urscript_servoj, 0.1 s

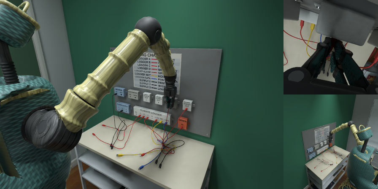R joints 136 18 9 88 -27 -47 11, 848 -324 285, 8 0 -100, 1 -100 0, 11. Torso joints 708. Camera -180 -747 766, 79 52 -34, 54 -84 -2
servoj([2.3778, 0.3202, 0.1606, 1.5376, -0.4637, -0.8231, 0.1888])
rq_move(230)
set_torso([0.708])

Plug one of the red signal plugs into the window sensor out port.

servoj([2.3804, 0.3193, 0.1590, 1.5423, -0.4660, -0.8117, 0.1917])
rq_move(207)
